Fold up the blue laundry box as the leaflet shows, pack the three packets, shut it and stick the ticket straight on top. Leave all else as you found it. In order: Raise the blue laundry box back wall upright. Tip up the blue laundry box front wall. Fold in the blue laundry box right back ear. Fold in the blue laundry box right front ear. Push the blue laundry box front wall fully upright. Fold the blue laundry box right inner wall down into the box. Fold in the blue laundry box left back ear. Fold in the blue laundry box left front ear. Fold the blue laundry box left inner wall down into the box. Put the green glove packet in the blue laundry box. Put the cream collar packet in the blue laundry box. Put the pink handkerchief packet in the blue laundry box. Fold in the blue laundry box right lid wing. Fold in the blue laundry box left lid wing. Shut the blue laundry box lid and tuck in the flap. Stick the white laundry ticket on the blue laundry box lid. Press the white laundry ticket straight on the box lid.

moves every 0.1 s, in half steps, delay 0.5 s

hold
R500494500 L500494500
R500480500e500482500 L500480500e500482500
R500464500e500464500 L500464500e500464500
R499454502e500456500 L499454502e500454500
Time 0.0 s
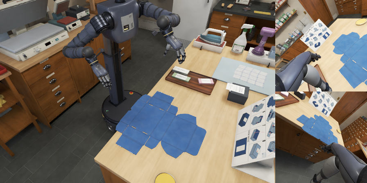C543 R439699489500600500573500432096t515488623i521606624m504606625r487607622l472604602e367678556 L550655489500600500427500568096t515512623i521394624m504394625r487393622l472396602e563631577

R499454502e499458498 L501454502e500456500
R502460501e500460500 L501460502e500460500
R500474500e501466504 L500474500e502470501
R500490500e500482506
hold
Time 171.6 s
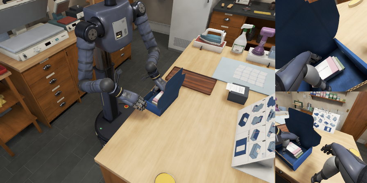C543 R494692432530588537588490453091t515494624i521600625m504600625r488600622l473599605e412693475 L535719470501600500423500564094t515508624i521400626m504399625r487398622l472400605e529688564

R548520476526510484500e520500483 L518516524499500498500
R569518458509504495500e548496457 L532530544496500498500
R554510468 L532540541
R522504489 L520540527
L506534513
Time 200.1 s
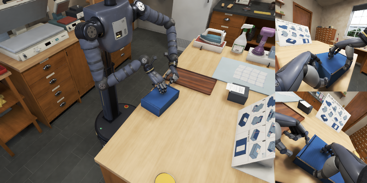C543 R532711484505600499577495437075t515505625i521592626m504599625r488595622l473593608e438693477 L548713501442559443450530581034t515487624i515420625m506456574r490460566l479461560e563653616

Rm500491501 L531444521503506500500i500499500
L534434534i500492501
L522456526i501491501
Rm500492501 L506484510
hold
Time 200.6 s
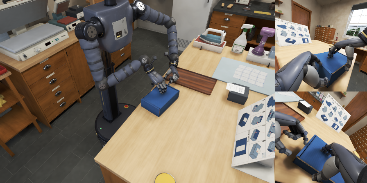C543 R532711484505600498577495437083t515498625i521595625m504597624r488595622l472596607e438693477 L549712502441560446452529583030t515487624i514429625m506457574r490460566l479461560e564652615

Rm500494501 Li500499500
hold
hold
Rm500496501 L497500500
L497498500
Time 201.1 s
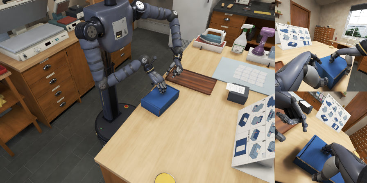C543 R532711484505600498577495437081t515498625i521595625m504594625r488595622l472596607e438693477 L554702507440560447454528584034t515487624i515421625m506456574r490460566l479461560e567639619

Rm500496501
L500500500
Rm500497501
hold
Li500499500m500500501
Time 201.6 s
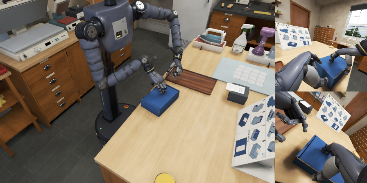C543 R532711484505600498577495437081t515498625i521595625m504593625r488595622l472596607e438693477 L554702507440560447454528584034t515487624i515420625m506456574r490460566l479461560e567639619

Rm500498501 Lt500505501i501493501m500500510r500500503
Lt500514502i503484501m499492530r499500521l502504510
Lt500521500i505478499m498464546r497477548l499493535
Rm500498500 Lt500519498i505485499m498441539r496444551l494463547
Rm500499500 Li502490498m499448520r498440532l491435530
Li501496498m499470503l494449510
Lm500489499r501481498l499473496
Lr500490498l501491496
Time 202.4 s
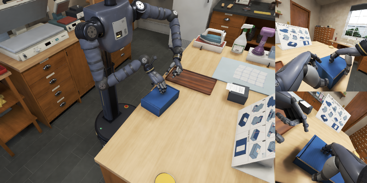C543 R532711484505600498577495437081t515498625i521595625m504594626r488595622l472596607e438693477 L554701507440560447454528584044t515493625i516412627m506457587r490461573l479462562e567639620

R499502498m500499501 L516490497501502486500t500493501i501506500m500508500r500505499l501518503
R499490498 L549472490501506455500t500485501i501510500m500512500r500511500l500523504
R499480498m500499501 L574458485503508429500t500485501i500510500m500512500r500511500
R500474497m500501500 L578456484503508419500t500488500i500510499m500512500r500511500
R498474491i500499500m500500499r500499500l500499500 L571460485504508424500t500488500i500511500m500512500r500511500
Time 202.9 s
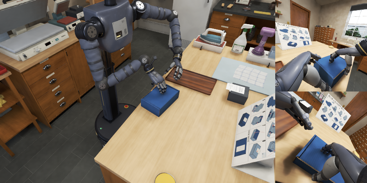C543 R532711484505600499577495437081t515498625i521595625m504594625r488595622l472596607e438693477 L554701507440560447454528584096t515512623i520397625m504395625r487399623l472403606e567639620

R496476485503500500500t500507501i500496501m500498500 L561468488503508435500t500487500i500511500m500512500r500511500
R494480474504498502500t500504500i500496500m500497500r500497500l500497501 L549476490504508449500t500489500i500512500m500512500r500512500
R492484465507498505500l500498501e500490466 L540488492505506465500t500499500i500501500m500501500r500506500l500496500
R491486458507498505500t500501499i500497499m500496499r500496500l500496502e498484454 L533492493505504475500t501487498i500507499m500504499r500507500l501500500
R489486452508498504500t500502500i500497500m500497500r500496500 L526496494506504479500t500497500i500504500m500505500l500501500
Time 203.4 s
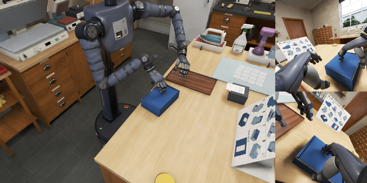C543 R531708484504600499577496437081t515498625i521595625m504594626r488595622l472596607e439693477 L568695505470582451474543587072t515496624i521410626m504408625r487408622l472424609e570631619

R486488452509496505500t500503500i500495500m500495500r500496500l500495501 L525498495506504479500t500497500m500505500
R486490452509496505500t500504500r500496500 L523498496505504481500t500500501i500501500m500500501
R487490453507498505500i500495500m500495500r500496500l500495500 L520498496505504481500t501484497i500508499m500503499
R489488452507498505500t500503500m500496500r500495500 L522498495506504479500t499500500i500501500m500502500
R489488452508496504500t500504500i500495500m500495500r500495500l500496500 L523498496505504478500t500504500m500502500
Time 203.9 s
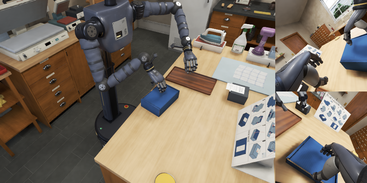C543 R530703477502600504578501438072t515503625i521590625m504590625r488592622l472593608e440691470 L583690503504589455499545589047t515483624i521422625m504421625r487423622l472422609e573623616

R487490451508496504500t500504500m500496500r500495500l500497500 L523498496505504478500
R486488452508498504500t500504500i500495500m500495500r500495500l500495500 L522500495506504479500i500498500
R487488451507498505500t500504500i500496500m500496500r500496500 L522498495506504479500t500501500
R489490452508498506500t500504500i500495500m500495500r500495500l500495500 L523498496506504479500
R489490452509496505500t500504500i500496500m500496500 L523500496506502479500
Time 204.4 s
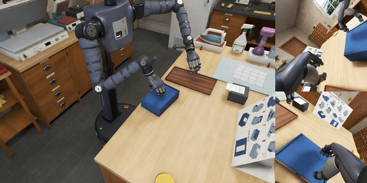C543 R526699464497599511580509440061t515507625i521583625m504584625r488585622l473585609e437688462 L590689501520589459511540591027t516471623i521431625m504427625r487426622l472424609e574618612

R489488452508496504500t500504500i500495500m500495500r500495500l500495500 L525500495505504481500
R488488455507498505500t500505500i500496500m500496500r499496500 L527500495505504481500
R489490462507498505500t500505500i500496500m500496500r499495500l500496500 L532502494507506474500
R491492468505498503500t500505500r500497500 L538506492514508464500
R494496477t500505500 L545514491523512452500
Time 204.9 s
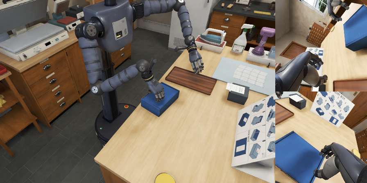C543 R522696451493598519581517443049t515513625i521577625m504577625r488578622l473579609e436684455 L597689501536585462522531592037t515479624i521427625m504427625r487426622l472424609e576614608

R496498485t500507498i500496499m500497499 L555518488532518439500
Rt500502500i500499500m500499500 L559524490539520431500e506464414
R500500497 L561526488540522430500e503484417
L558532491544522434500e500500419
Ri500501500m500501500 L555536493550524438500e497508422
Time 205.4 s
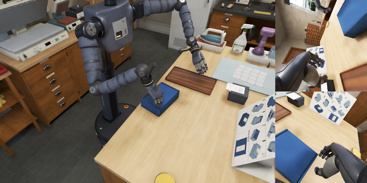C543 R519694440488596525581524447035t515520625i521571625m504571625r487571622l473573609e435680450 L606689499554577466533518593037t515479624i521427625m504427625r487426622l472424609e577611603

L547536494555526441500e495518429
L542536494556528442500e494530440
L530530496546522456500e494530453
L514514498525512477500e498518478
L503502500
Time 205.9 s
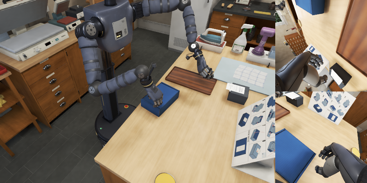C543 R519693438488596525581524447031t515524625i521569625m504569625r488570622l473572609e435680449 L623694496586544474544462581037t515479624i521427625m504427625r487426622l472424609e579605582

L500500503
hold
hold
L514514498528514484500e496512477
L529526497557528468500e492524462
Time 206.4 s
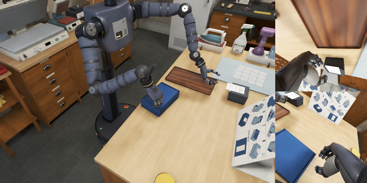C543 R519693438488596526581524447032t515523625i521570625m504570625r488570622l473572609e435680449 L633701495593516468531418548037t515479624i521427625m504427625r487426622l472424609e577611568

L530532493567532462500e488536458
L526530494564530464500e487536456
L516518497542520478500e491522474
hold
hold
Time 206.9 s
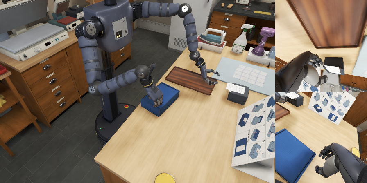C543 R519693438488596525581524447032t515523625i521570625m504570625r488570622l473572609e435680449 L634702495593514466528413540037t515479624i521427625m504427625r487426622l472424609e577612567

L498500501
hold
hold
L527514485e494532490
L549528475500502500500e485560476
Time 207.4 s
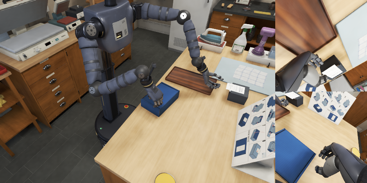C543 R519693438488596526581524447032t515523625i521570625m504570625r488570622l473572609e435680449 L640708493587511452509401495037t515479624i521427625m504427625r487426622l472424609e575619559

R500500500 L546524477e484556474
L533510483e487536485
L525502487e490530485
L521500488e489526483
L514500491e492520491
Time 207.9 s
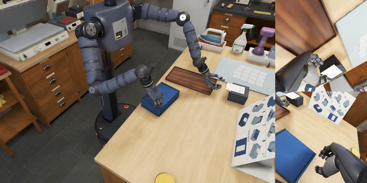C543 R519693438488596525581524447032t515523625i521570625m504570625r488570622l473572609e435680449 L643710491587511452509401495037t515479624i521427625m504427625r487426622l472424609e574622558

hold
hold
hold
hold
hold
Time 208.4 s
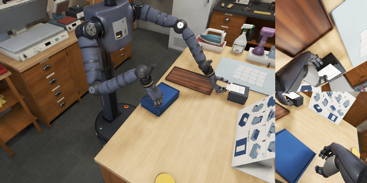C543 R519693438488596525581524447032t515523625i521570625m504570625r488570622l473572609e435680449 L651712487587510451509401495037t515479624i521427625m504427625r487426622l472424609e570632552

hold
L498498501
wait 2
L500500500
hold
Lt500496500i500504500m500505500r500506500l500506500
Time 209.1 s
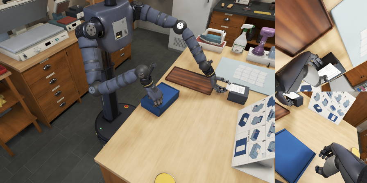C543 R519693438488596525581524447032t515523625i521570625m504570625r488570622l473572609e435680449 L651712487587511451509401495037t515479624i521427625m504427625r487426622l472424609e570633552

hold
Lt500496500i500504500m500505500r500506500l500506500
Lt500497500i500504500m500505500r500506500l500505500
Lt500497500i500504500m500505500r500506500l500505500
Lt500497500i500504500m500505500r500506500l501505500
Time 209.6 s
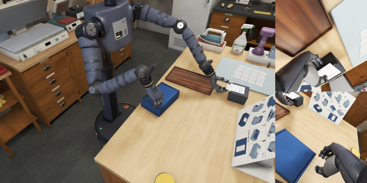C543 R519693438488596525581524447032t515523625i521570625m504570625r488570622l473572609e435680449 L652712487587511451509401495037t515479624i521427625m504427625r487426622l472424609e570633553

Lt499496500i500504500m500505500r500506500l501505500
Lt499496500i500504500m500505500r500506500l500505500
Lt500496500i500505500m500505500r500506500l500505500
Lt500496500i500505500m500506500r500506499l500505500
Lt500496500i500505500m500506500r500506499l500505500
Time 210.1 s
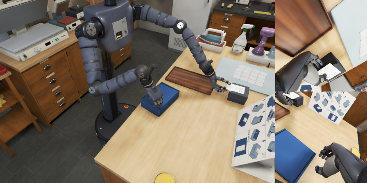C543 R519693438488596525581524447032t515523625i521570625m504570625r488570622l473572609e435680449 L651712487587511451509401495025t516474624i521433625m504435625r487436622l472433609e570633553

Lt500496500i500505500m500506500l500505500
Lt500496500i500505500m500505500l500505500
Lt500496500i500505500
Lt500495500i500505500
Lt500495500
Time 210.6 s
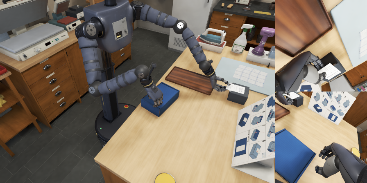C543 R519693438488596525581524447032t515523625i521570625m504570625r488570622l473572609e435680449 L651712487587511451509401495012t515468624i521440625m504443626r487445622l472441609e570633553

Lt500498499i500501499m500502499r500504500l500504500
Lt501494498i500503498m500504498
Lt501489496i499505498m500506497
Lt501488496i499505498
Li499505498
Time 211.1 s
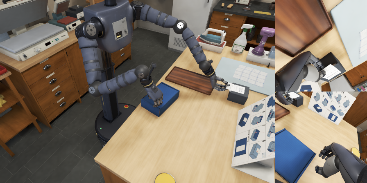C543 R519693438488596525581524447032t515523625i521570625m504570625r488570622l473572609e435680449 L651712487587511451509401495000t515463624i521447626m504449626r487449621l472447609e570633553

Lt501488496m501506497
hold
Li500505498
hold
hold
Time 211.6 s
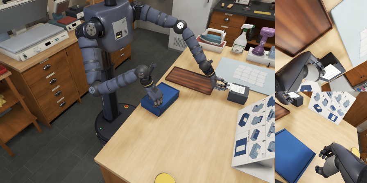C543 R519693438488596525581524447032t515523625i521570625m504570625r488570622l473572609e435680449 L652712487587511451509401495000t515461624i521449625m503450626r487453621l472451609e570633553

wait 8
L500492500
L500482500
L500478500e509486514
L498476501e511488517
L493470504e515480527
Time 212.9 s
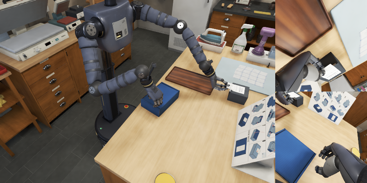C543 R519693438488596525581524447032t515523625i521570625m504570625r488570622l473572609e435680449 L652712487587511451509401495000t515461624i521449625m504450626r487453621l472451609e570633552

L490460506e518474537
L488458507e518476540
L490458506e514476538
L494474505e509490524
hold
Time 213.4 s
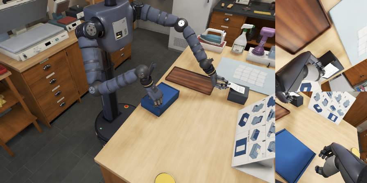C543 R519693438488596526581524447032t515523625i521570625m504570625r488570622l473572609e435680449 L651708487587511451510401495000t515461624i521449625m504450625r487453621l472451609e572630555

hold
hold
hold
L498500501
L476496499501502502500e505496512
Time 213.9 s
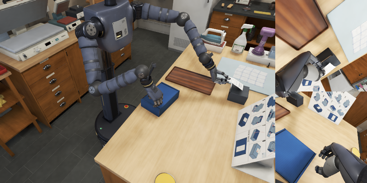C543 R519693438488596525581524447032t515523625i521570625m504570625r488570622l473572609e435680449 L649698488587511451509401495000t515461624i521449625m504450625r487453621l472451609e576624564

L435490494505502506500e508486528
L407484492506504508500e509476529
L397480490508506509500e507472520
L397480490508506509500
L399484488506504510500
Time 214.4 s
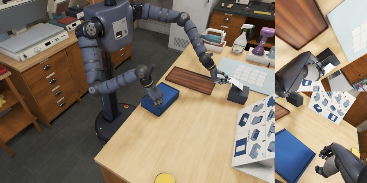C543 R519693438488596525581524447032t515523625i521570625m504570625r488570622l473572609e435680449 L649699488587511451509401495000t515461624i521449625m504450625r487453621l472451609e576625564

L399484488506504510500
L399484488508504509500
L397484490508506509500
L397484490508506509500
L400486490506504510500
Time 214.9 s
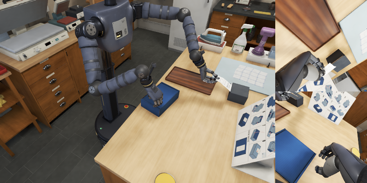C543 R519693438488596525581524447032t515523625i521570625m504570625r488570622l473572609e435679449 L626695486583519448516402489000t515461624i521449625m504451625r487453621l472451609e578619570

Re500502500 L400490490506504510500e491484468
L399492488508506509500
L399496488508506509500
L397498490506504510500t500488496i500504499
L399500491508504509500
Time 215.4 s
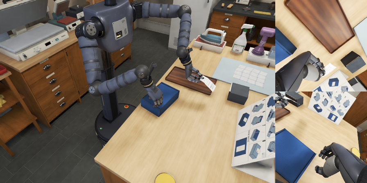C543 R519693438488596526581524447032t515523625i521570625m504570625r488570622l473572609e435680449 L598691483579530446524405482000t515461624i521449625m504451625r487453621l472451609e577614568

L399500491508506509500
L397502490506506510500t499489496i499506498
L399502488506504510500
L399500488508504509500
L399500488508506509500
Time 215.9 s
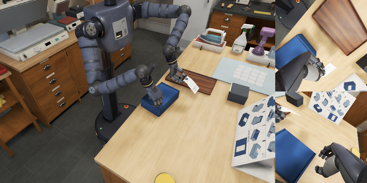C543 R519693438488596525581524447032t515523625i521570625m504570625r488570622l473572609e435680449 L571690480573541445531409474000t515460624i521449625m504451625r487453621l472451609e575612559

L400500490506506510500e464508441
L423500492505504509500e470504455
L463500497
hold
hold
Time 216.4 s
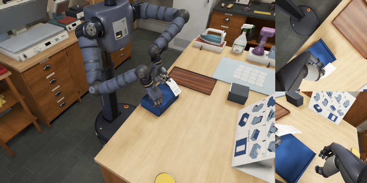C543 R519693438488596525581524447032t515523625i521570625m504570625r488570622l473572609e435680449 L543690478566550445538414467000t515460624i521448626m504451625r487453621l472451609e568614544

hold
L500500500
R507502512501500502500 L500504494508500494500
R524506535 L506514485520498480500
R528508539 L508516485522498479500
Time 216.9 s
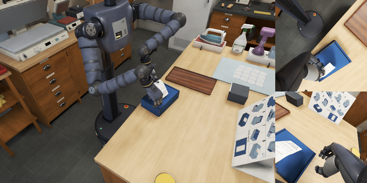C543 R519693438488596526581524447032t515523625i521570625m504570625r488570622l473572609e435680449 L527691476562556445541417462000t515460624i521448626m504451625r487453621l472451609e562615535

R515504521 L504510492511498488500
R504500507 L502502499
R500498503502500499500
L500500503500500500500
hold
